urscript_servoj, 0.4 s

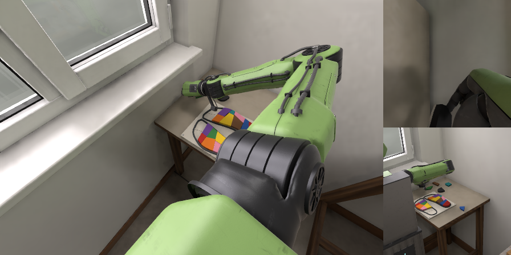R joints -34 87 108 -22 31, 480 -489 66, 44 -56 -70, 79 61 0, 26, tips 15 18 124, 15 75 125, 6 43 69, -10 41 61. Torso joints 654. Base. Head -49 56. Camera 97 -54 597, 37 -43 -82, -75 -66 0
servoj([-0.5926, 1.5247, 1.8791, -0.3920, 0.5434])
rq_move(187)
set_thumb([0.015, 0.018, 0.124])
set_index([0.015, 0.075, 0.125])
set_middle([0.006, 0.043, 0.069])
set_ring([-0.010, 0.041, 0.061])
set_torso([0.654])
set_base([0.000, 0.000, 0.0000])
set_head([-0.8506, 0.9687])

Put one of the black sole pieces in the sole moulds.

servoj([-0.5321, 1.4478, 1.8005, -0.6510, 0.5764])
rq_move(225)
set_thumb([0.015, 0.023, 0.123])
set_index([0.015, 0.071, 0.125])
set_base([0.000, 0.000, 0.0002])
